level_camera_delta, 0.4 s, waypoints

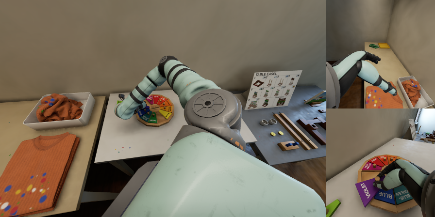R -132 550 466, -28 74 61, 94 8 34, 2, tips 13 28 105, 14 50 106, 5 37 56. L -503 74 -10, -17 61 77, 96 -5 26, 81, tips 13 10 103, 18 -89 104, 3 -89 105. Base. Head -54 50. Camera 633, 3 78 62, 100 -4 0

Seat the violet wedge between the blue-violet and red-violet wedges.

R533517556501534503498t501509497i501491497m500500500 L500500500 B500500500 E501500
